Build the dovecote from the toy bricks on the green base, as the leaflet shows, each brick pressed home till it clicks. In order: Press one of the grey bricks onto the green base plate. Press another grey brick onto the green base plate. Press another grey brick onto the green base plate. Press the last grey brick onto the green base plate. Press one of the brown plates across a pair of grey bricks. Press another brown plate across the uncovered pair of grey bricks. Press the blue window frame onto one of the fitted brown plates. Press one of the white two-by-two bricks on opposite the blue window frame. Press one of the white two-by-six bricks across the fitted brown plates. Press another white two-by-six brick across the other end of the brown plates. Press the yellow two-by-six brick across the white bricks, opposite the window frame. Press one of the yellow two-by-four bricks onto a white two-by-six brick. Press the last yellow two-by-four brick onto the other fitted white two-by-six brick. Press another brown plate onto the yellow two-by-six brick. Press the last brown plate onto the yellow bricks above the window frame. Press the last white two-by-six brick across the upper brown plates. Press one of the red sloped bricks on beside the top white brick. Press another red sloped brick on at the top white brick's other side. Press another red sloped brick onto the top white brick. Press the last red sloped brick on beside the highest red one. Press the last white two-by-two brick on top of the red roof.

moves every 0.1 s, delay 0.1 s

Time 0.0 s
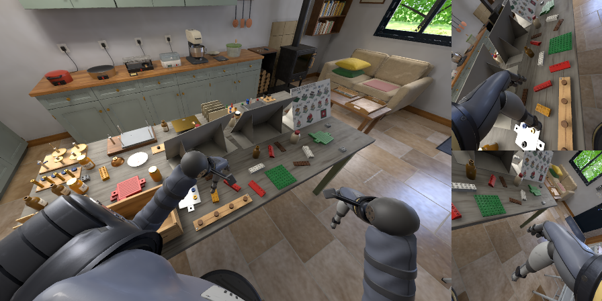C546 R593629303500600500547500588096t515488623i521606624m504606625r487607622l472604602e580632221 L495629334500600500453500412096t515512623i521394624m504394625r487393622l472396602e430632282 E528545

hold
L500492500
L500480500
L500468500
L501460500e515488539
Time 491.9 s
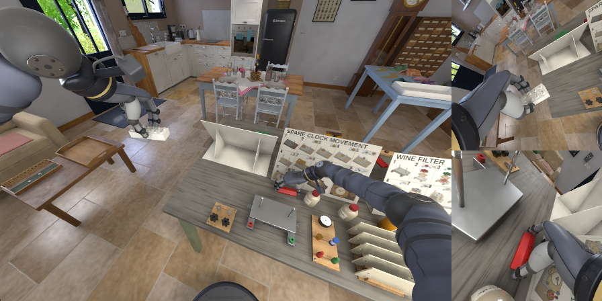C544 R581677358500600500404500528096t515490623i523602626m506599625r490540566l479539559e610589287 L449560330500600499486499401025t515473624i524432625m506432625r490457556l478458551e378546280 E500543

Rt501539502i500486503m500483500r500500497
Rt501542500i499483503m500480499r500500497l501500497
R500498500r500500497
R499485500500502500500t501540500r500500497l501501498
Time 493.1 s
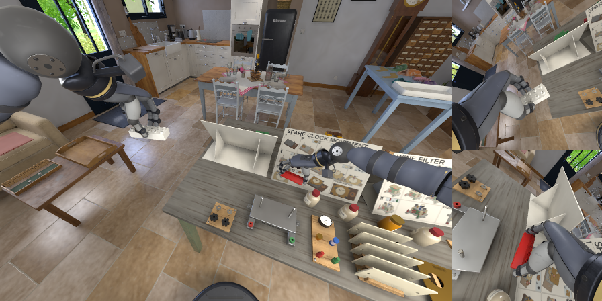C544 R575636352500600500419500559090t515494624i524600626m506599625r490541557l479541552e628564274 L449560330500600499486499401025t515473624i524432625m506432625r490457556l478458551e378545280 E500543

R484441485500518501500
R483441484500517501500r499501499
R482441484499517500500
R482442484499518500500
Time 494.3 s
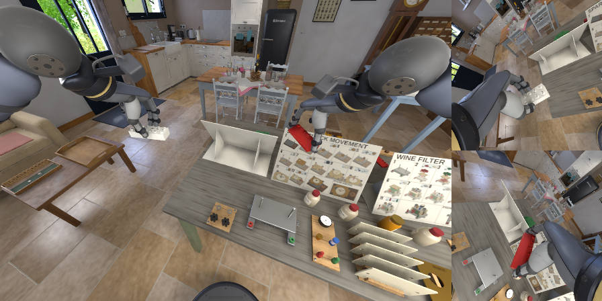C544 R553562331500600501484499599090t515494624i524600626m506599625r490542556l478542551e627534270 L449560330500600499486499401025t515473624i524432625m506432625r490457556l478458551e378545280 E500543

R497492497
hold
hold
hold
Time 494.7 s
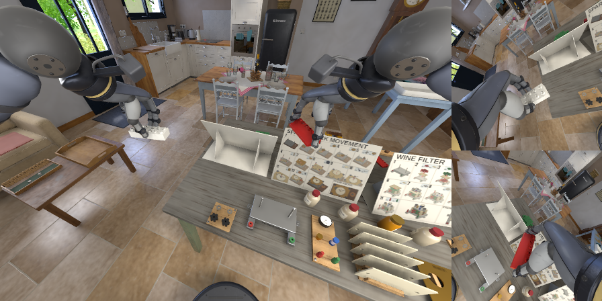C544 R552560330500600500486500599090t515494624i524600626m506599625r490542556l478542551e626532271 L449560330500600499486499401025t515473624i524432625m506432625r490457556l478458551e378545280 E500543

hold
R499500500
hold
R500501501
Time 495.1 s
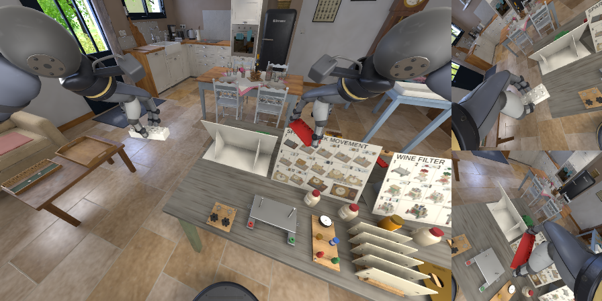C544 R552560330500600500486500599090t515494624i524600626m506599625r490542556l478542551e626532271 L449560330500600500486499401025t515473624i524432625m506432625r490457556l478458551e378545280 E500543

hold
hold
hold
B500500502
B500500507
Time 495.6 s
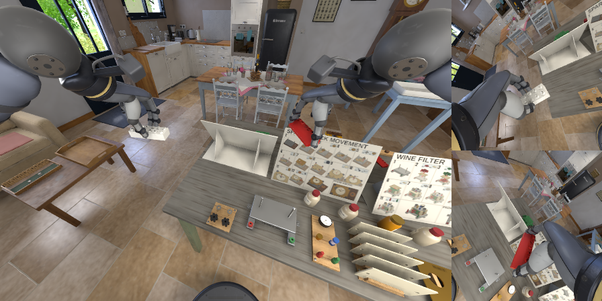C544 R552560330500600500486500599090t515494624i524600626m506599625r490542556l478542551e626532271 L449560330500600500486499401025t515473624i524432625m506432625r490457556l478458551e378545280 E500543

B500500515
Lt504468487i497519494 B500500523
R498499500 B500500531
L498500499 B500500538
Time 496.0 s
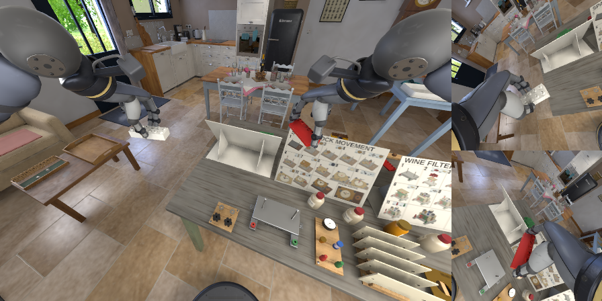C544 R551560330500600500486500599090t515494624i524600626m506599625r490542556l478542551e626532271 L449559330499600499486499401025t515473624i524432625m506432625r490457556l478458551e377545280 E500543

B500500545
B500500552
R499500500t502539500i497484502m501479499r500501499l500500499 B500500558
L499500500 B500500563
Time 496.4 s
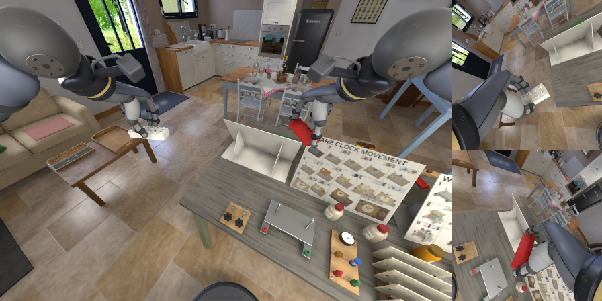C544 R551560330500600500486500599090t515494624i524600626m506599625r490542556l478542551e624532274 L449560330500600499486499401025t516473624i523432625m506432625r490457556l478458551e376545277 E500543

B500500568
B500500573
R499500499500499500500 L499500499 B500500577
B500500580
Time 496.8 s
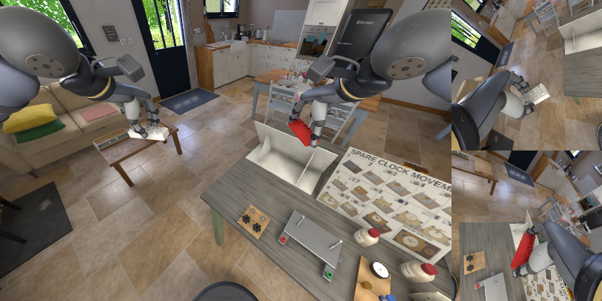C544 R551560330500600500486500599090t515494624i523599626m506599625r490543555l478542551e625532271 L449560330500600499486499401025t516473624i523432625m506432625r490457556l478458551e377545280 E500543

B500500582
B500500584
B500500585
B500500585
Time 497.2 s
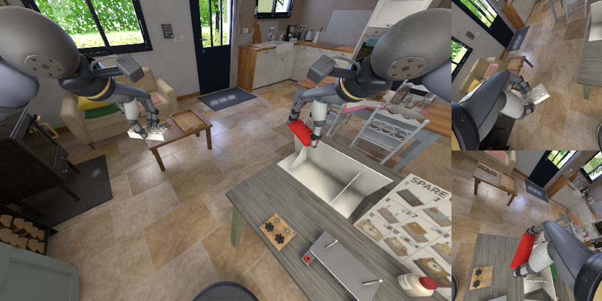C544 R551560330500600500485500599090t515494624i523599626m506599625r490543555l478542550e624532275 L449560330500600499486499401025t516473624i523432625m506432625r490457556l478458551e375546275 E500543

B500500584
B500500583
B500500581
B500500579
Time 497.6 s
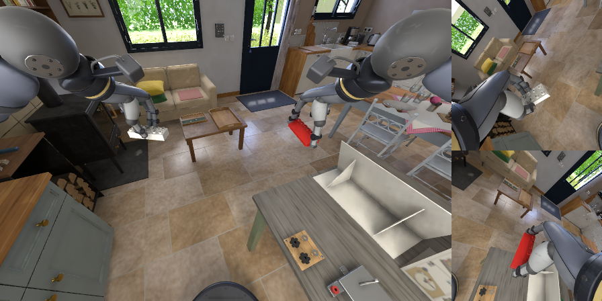C544 R551560330500600500485500599090t515494624i523599626m506599625r490543555l478542550e624532275 L449560330500600499486499401025t516473624i523432625m506432625r490457556l478458551e376546276 E500543

B500500575
B500500570
B500500565
B500500560
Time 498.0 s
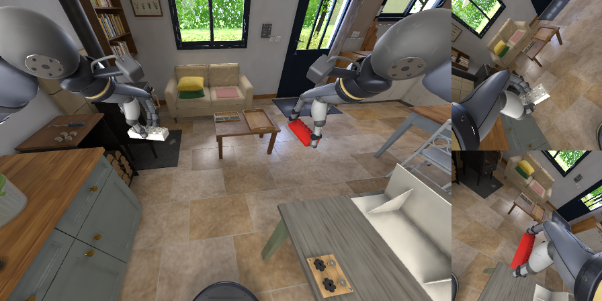C544 R551560330500600500485500599090t515494624i523599626m506599625r490543555l478542550e626532271 L449560330500600499486499401025t516473624i523432625m506432625r490457556l478458551e378546279 E500543

B500500555
B500500548
L501500500 B500500541
R501500499 Lt502468487 B500500533
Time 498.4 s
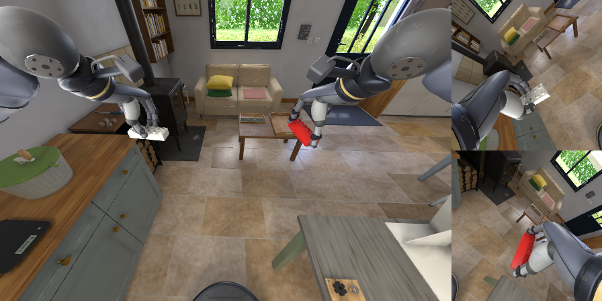C544 R551560330500600500485500599090t515494624i523599626m506599625r490543555l478542550e626532271 L449560330500600500486499401025t516473624i523432625m506432625r490457556l478458551e377546279 E500543

R502500499t501539501i498485503 B500500526
L502499500 B500500518
R501500500500501500500 B500500511
R501500500
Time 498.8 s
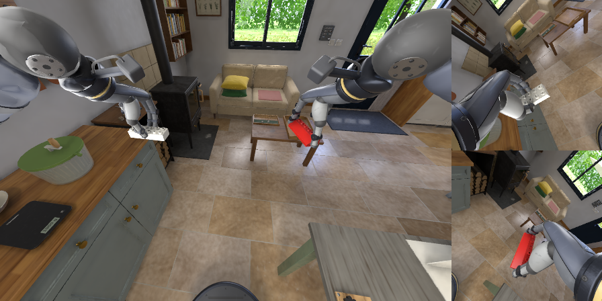C544 R551560330500600500485500599091t515493624i523600626m506599625r490543555l478542550e626532272 L449560330500600500486499401025t515473624i523432625m506432625r490457556l478458551e378545280 E500543

hold
hold
hold
L500500500
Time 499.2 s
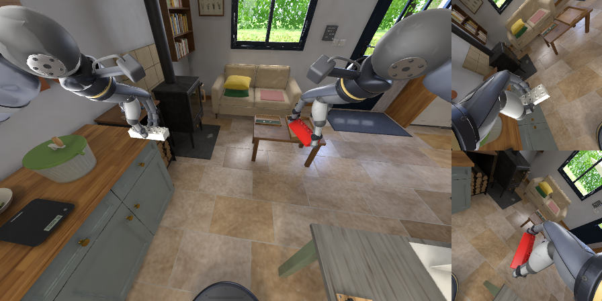C544 R551560330500600500486500599091t515494624i523600626m506599625r490543555l478542550e626532271 L449560330500600500486499401025t515473624i523432625m506432625r490457556l478458551e378545280 E500543

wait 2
B501500500
B507500500
Rt500538501 B517500500
B528500500
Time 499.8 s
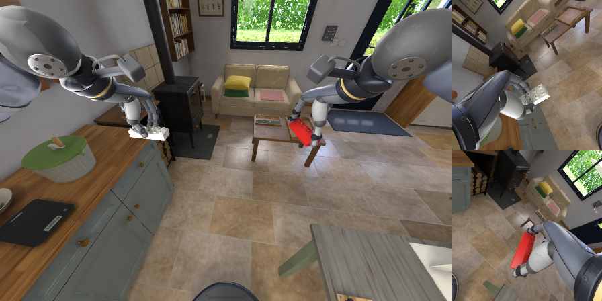C543 R551560330500600500486500599091t515494624i523600626m506599625r490543555l478542550e626532274 L449559331500600500486500401025t515473624i523432625m506432625r490457556l478458551e378546283 E500543

B537500500
B545500500
B553500499
B559500499
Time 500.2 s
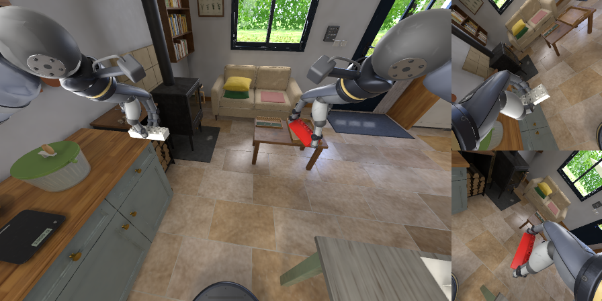C544 R551560330500600500486500599091t514493624i523600626m506599625r490543555l478542550e626532271 L449560330500600500486500401025t515473624i523432625m506432625r490457556l478458551e378545280 E500543

B564500499
B567500499
B569500499
B570500500
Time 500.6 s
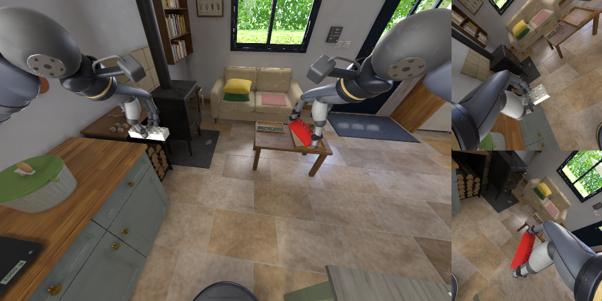C543 R551560330500600500486500599091t514493624i523600626m506599625r490543555l478542550e626532272 L449560330500600500486500401025t515473624i523432625m506432625r490457556l478458551e378545280 E500543

B569500500
B565500499
B561500499
B555500499
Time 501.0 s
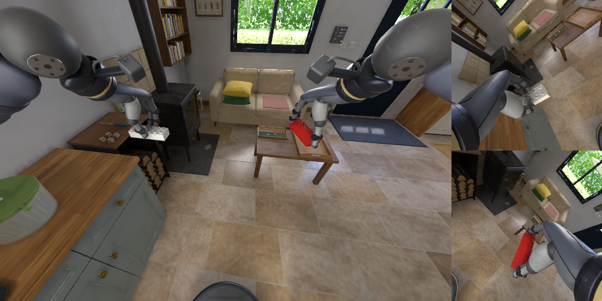C544 R551560330500600499486500599091t514493624i523600626m506599625r490543555l478542550e626532274 L449560330500600499486499401025t515473624i523432625m506432625r490457556l478458551e378545282 E500543

B548500500
B540500500
B531500500
Rt502538501m501479500 B521500500
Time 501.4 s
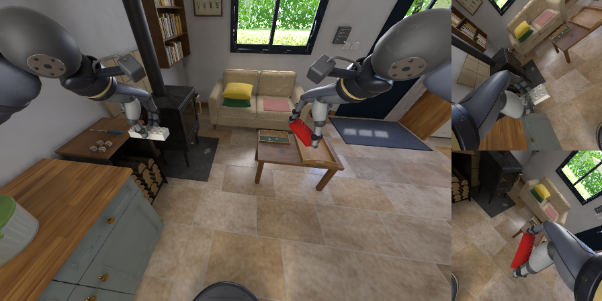C544 R551560330500600499486501599091t514493624i523600626m506599625r490543555l478542550e626532272 L449560330500600499486499401025t515473624i523432625m506432625r490457556l478458551e378545280 E500543

B511500500
B504500498
B505500494
B510500487
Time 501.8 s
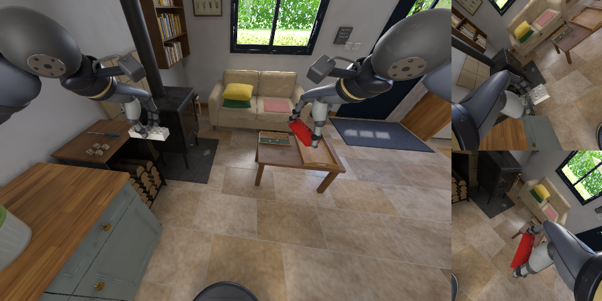C544 R551560330500600500486500599091t514494624i523600626m506599626r490543555l478542550e626532271 L449560330500600499486499401025t515473624i523432625m506432625r490457556l478458551e378545281 E500543

B516500480
B521499474
R502502504 B527499468
L502500501 B532499462
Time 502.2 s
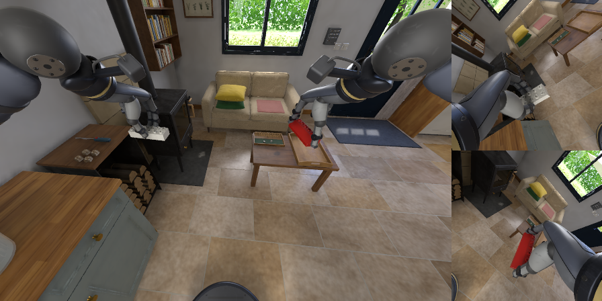C543 R551560330500600500486500599091t514494624i523600626m506599626r490543555l478542550e626532272 L449560330500600500486500401025t515473624i523432625m506432625r490457556l478458551e378545280 E500543

B537499457
B541498450
B546498445
B550497440
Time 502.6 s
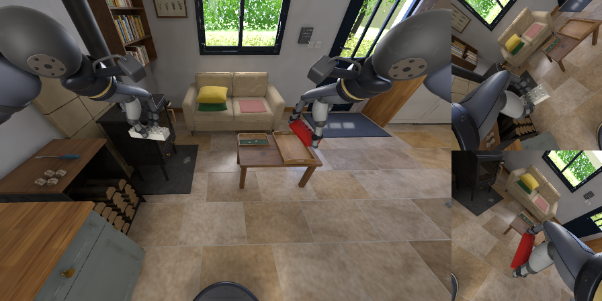C543 R552560330500600500486500599091t514494624i523600626m506599626r490543555l478542550e628532272 L450559330500600500486500401025t515473624i523432625m506432625r490457556l478458551e380545286 E500543

B554497436
R502500500 L502500501 B557496432
B561496429
B564495425
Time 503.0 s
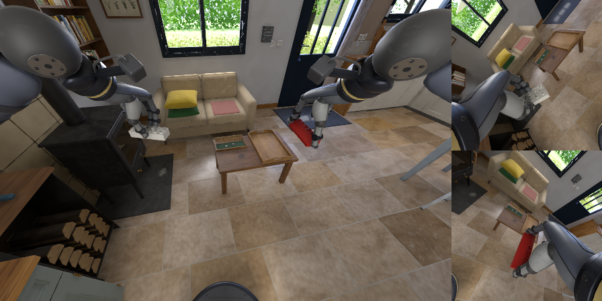C544 R552560330500600500486500599091t514494624i523600626m506599626r490543555l478542550e626532271 L450560330500600500486499401025t515473624i523432625m506432625r490457556l478458551e378545280 E500543

L502500501 B566495423
Lt504468487 B568495421
B570495419
B571494416
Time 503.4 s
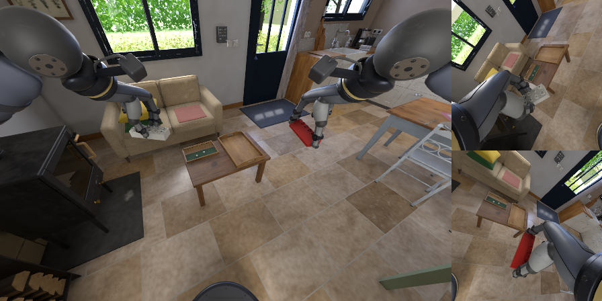C544 R552560330500600500486500599091t514494624i523600626m506599626r490543555l478542550e628532271 L450560331500600499486499401025t515473624i523432625m506432625r490457556l478458551e381545288 E500543

Rt503538501m501478499 B571494414
B572494415
B573494416
B572494415
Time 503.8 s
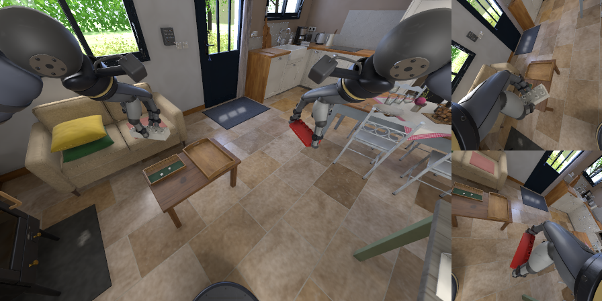C544 R552560330500600500486500599091t516493624i523600626m506598626r490543555l478542550e628532271 L450560331500600499486499401025t515473624i523432625m506432625r490457556l478458551e381545288 E500543

B571494416
R502500499 B570494418
B569494420
B566494422
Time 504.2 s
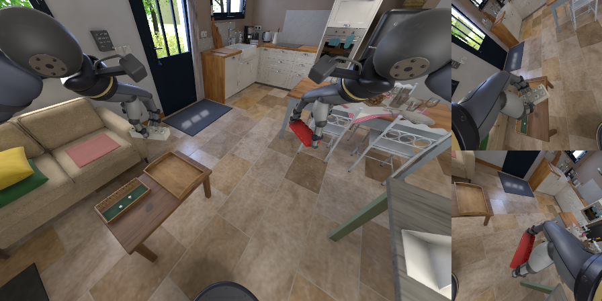C544 R552560330500600500486500599091t516493624i523600626m506598626r490543555l478542550e628532270 L450560330500600499486499401025t515473624i523432625m506432625r490457556l478458551e381545288 E500543

B564495426
Rt500538501 B561495430
B558495432
B555496436
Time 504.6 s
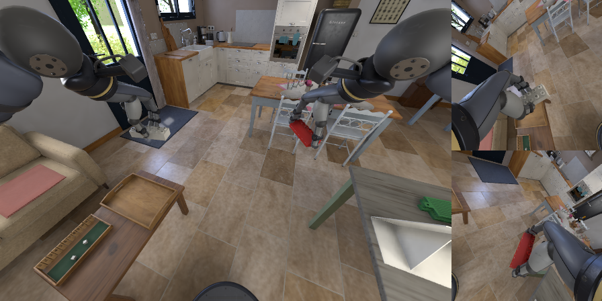C544 R552560330500600500486500599091t516493624i523600626m506598626r490543555l478542550e628532270 L450560330500600499486499401025t515473624i523432625m506432625r490457556l478458551e380545286 E500543

B551496443
B547497447
L500499498 B543497453
R499499498 L499499498 B538498459
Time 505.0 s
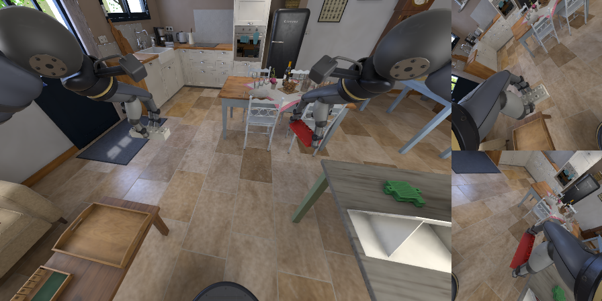C544 R552560330500600500486500599091t515493624i523600626m506598626r490543555l478542550e627532270 L450560330500600499486499401025t515473624i523432625m506432625r490457556l478458551e379545284 E500543

B533498464
B528498471
B523499478
B517499485
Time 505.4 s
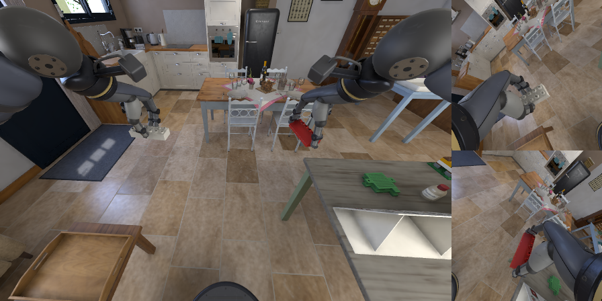C544 R552560330500600500486500599091t515493624i523600626m506598626r490543555l478542550e626532271 L449560330500600499486499401025t515473624i523432625m506432625r490457556l478458551e378545280 E500543

R498499499 L498499497 B512499489
B507499493
R499499498 B503499498
B504499499
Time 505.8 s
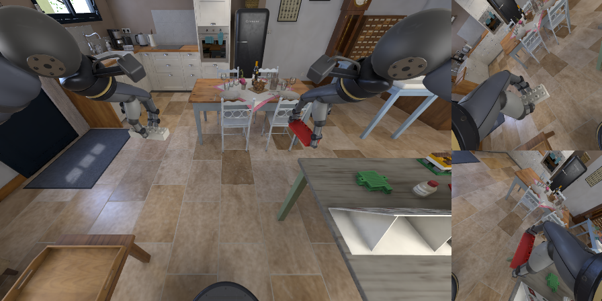C544 R551560330500600500486500599091t515493624i523600626m506598626r490543555l478542550e626532271 L449560330500600499486499401025t515473624i523432625m506432625r490457556l478458551e378545280 E500543

Rt499538501m501479499 B509499498
B515499499
B521499503
B527499506
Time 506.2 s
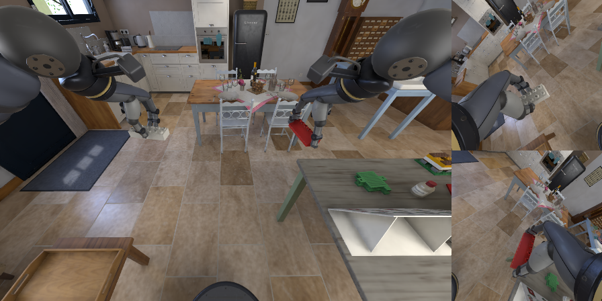C543 R551560330500600500486500599091t514493624i523600626m506599626r490543555l478542550e626532273 L449559331500600500486500401025t515473624i523432625m506432625r490457556l478458551e378546281 E500543

B532500509
B536500511
B541501511
B547501511
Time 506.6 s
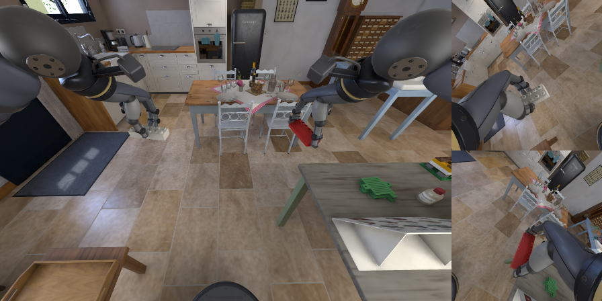C543 R551560330500600500486500599091t514493624i523600626m506599626r490543555l478542550e626532274 L449559330500600500486500401025t515473624i523432625m506432625r490457556l478458551e378545282 E500543

Rt502538501i498484503 B551501510
B555501508
B559502508
B563502508
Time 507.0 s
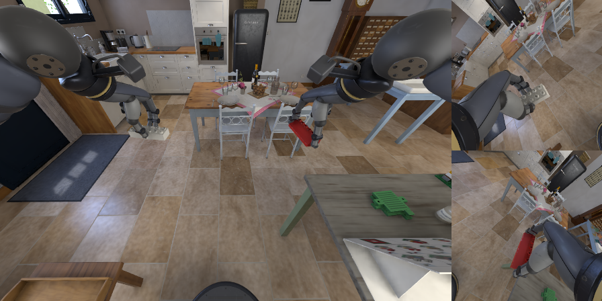C544 R551560330500600500486500599091t514493624i523599626m506599626r490543555l478542550e626532275 L449559330500600500486500401025t515473624i523432625m506432625r490457556l478458551e377545283 E500543

B565502506
B568502503
B570502503
B572502501
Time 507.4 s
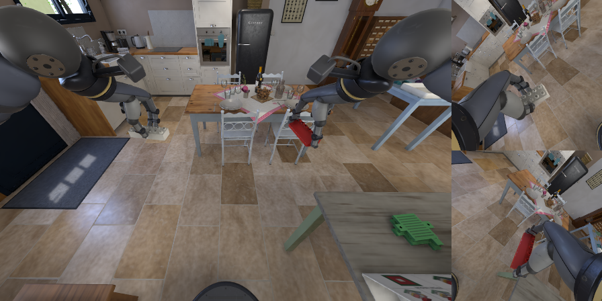C543 R551560330500600500486500599091t514493624i523599626m506599626r490543555l478542550e626532276 L449559330500600500486500401025t515473624i523432625m506432625r490457556l478458551e378545284 E500543

Rt503538501 B574502500
B575502499
B575501499
B575501498
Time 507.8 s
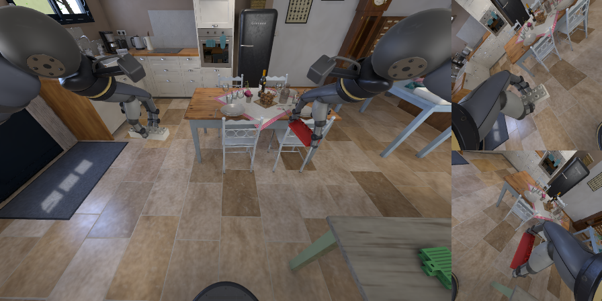C544 R551560330500600500486500599091t515493624i523599626m506599626r490543555l478542550e626532275 L449560330500600500486499401025t515473624i523432625m506432625r490457556l478458551e378545284 E500543

B575501499
B574501500
B573501499
B571501499
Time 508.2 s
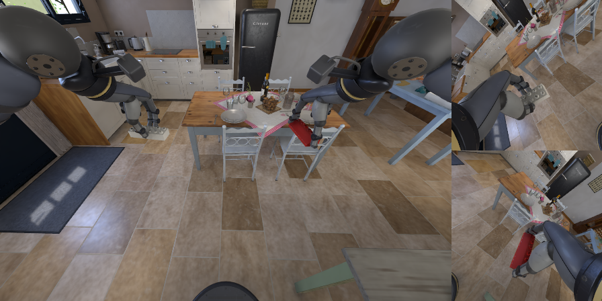C544 R551560330500600500486500599091t515493624i523600626m506599626r490543555l478542550e626532271 L449560330500600499486499401025t515473624i523432625m506432625r490457556l478458551e378545280 E500543

B569501499
B567500499
B564500499
B561500500
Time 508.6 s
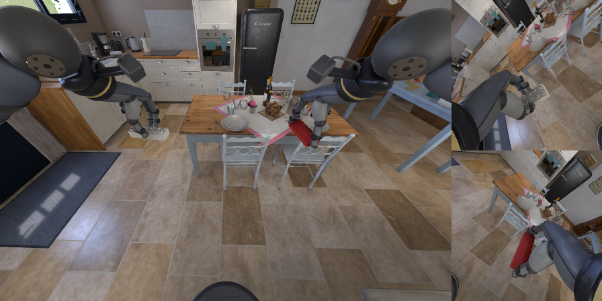C544 R551560330500600500486500599091t515493624i523599626m506599626r490543555l478542550e626532275 L449560330500600499486499401025t515473624i523432625m506432625r490457556l478458551e378545283 E500543

B557500501
B553500500
B549500500
B545500500
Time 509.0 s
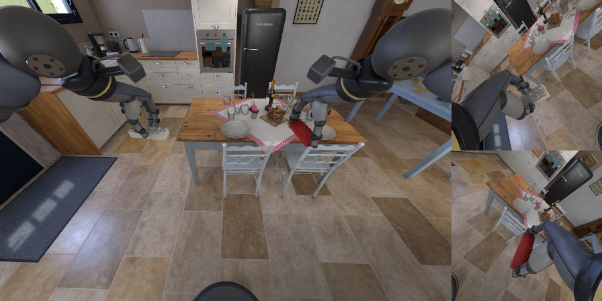C544 R551560330500600500486500599091t515493624i523599626m506599626r490543555l478542550e626532273 L449560330500600499486499401025t515473624i523432625m506432625r490457556l478458551e378545282 E500543

B540500500
B534500500
B529500500
B524500501
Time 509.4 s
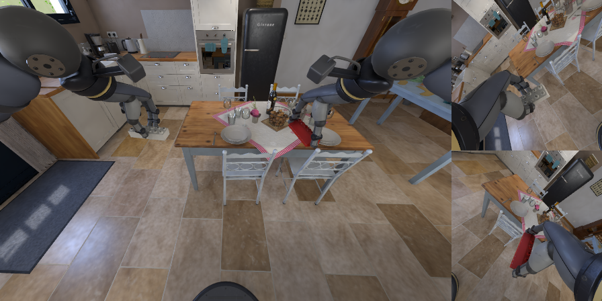C544 R551560330500600499486501599091t515493624i523600626m506599626r490543555l478542550e626532272 L449560330500600499486499401025t515473624i523432625m506432625r490457556l478458551e378545281 E500543

B518500501
B513500501
B507500501
B503500500
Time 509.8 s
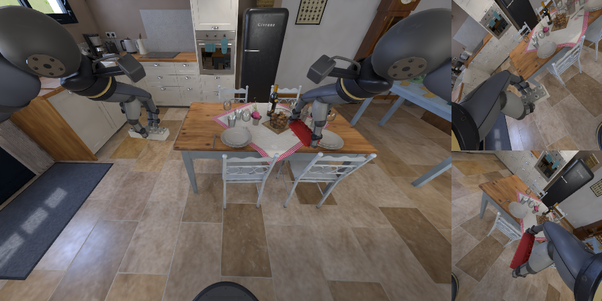C544 R551560330500600500486500599091t515493624i523600626m506599626r490543555l478542550e626532271 L449560330500600499486499401025t515473624i523432625m506432625r490457556l478458551e378545280 E500543

Rt501537501m500479499 B504500496
B509500489
B515500481
B521500474
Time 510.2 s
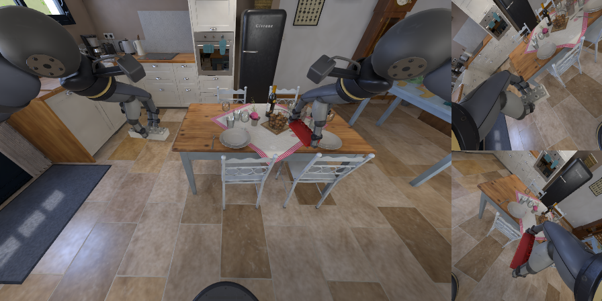C543 R551560330500600500486500599091t515493624i523599626m506599626r490543555l478542550e626532273 L449559331500600500486500401025t515473624i523432625m506432625r490457556l478458551e378546281 E500543

B527500466
R502501502 L502501503 B531499458
B536499452
R502500499 B541498447
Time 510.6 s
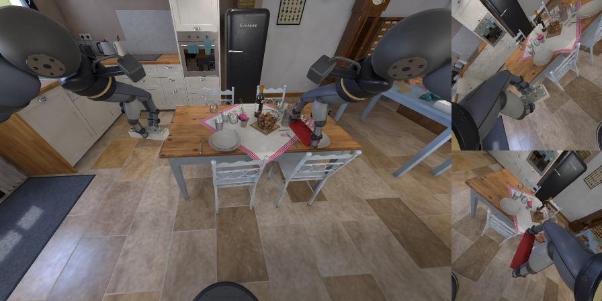C544 R552560330500600500486500599091t515493624i523599626m506598626r490543555l478542550e627532271 L450560331500600500486499401025t515473624i523432625m506432625r490457556l478458551e379545284 E500543

B545498441
B549497436
Rt500537501i499484503 B553497432
L502500501 B557496428
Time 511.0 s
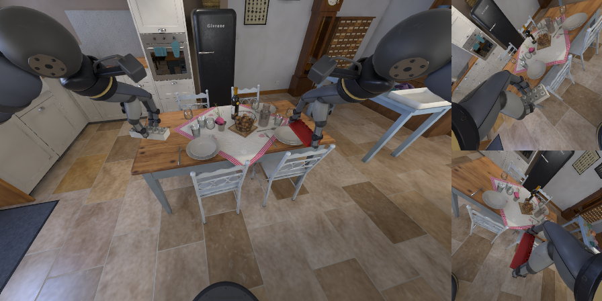C544 R552560330500600500486500599091t515493624i523599626m506598626r490543555l478542550e628532271 L450560331500600500486500401025t515473624i523432625m506432625r490457556l478458551e380545287 E500543

B559495424
B562495421
R503500500 B564495420
B566494418
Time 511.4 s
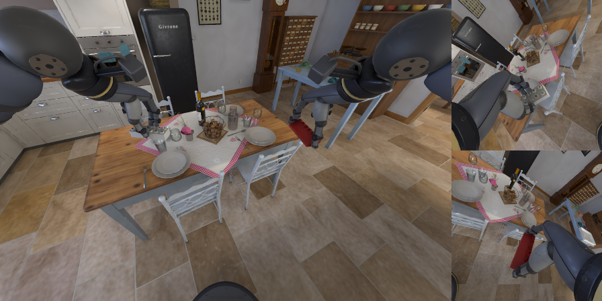C544 R552560330500600500486500599091t515493624i524599626m506599626r490543555l478542550e628532271 L450560331500600500486499401025t515473624i523432625m506432625r490457556l478458551e380545288 E500543

B567494416
B569494417
B569494417
B569494415
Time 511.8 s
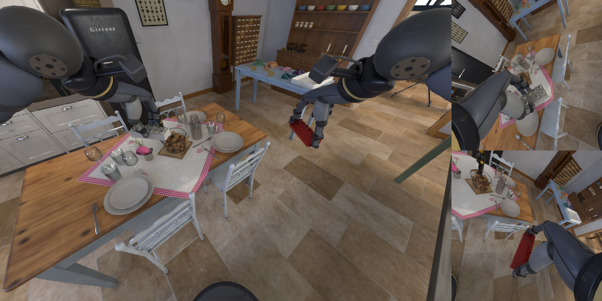C544 R552560330500600500486500599091t515493624i524599626m506599626r490543555l478542550e627532271 L450560331500600499486499401025t515473624i523432625m506432625r490457556l478458551e378545280 E500543

B568494417
B567494418
B565494420
B564494423
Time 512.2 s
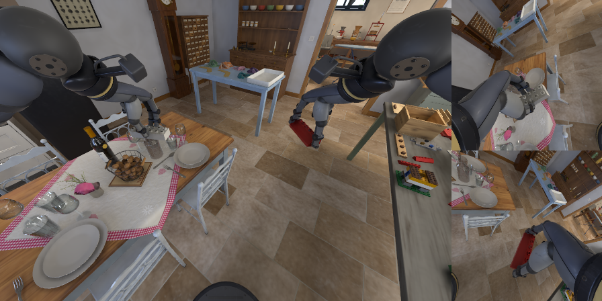C544 R552560330500600500486500599091t515493624i524599626m506599626r490543555l478542550e628532270 L450560331500600499486499401025t515473624i523432625m506432625r490457556l478458551e381545287 E500543

B562495426
B559495429
R500500499 B555495432
B552496436
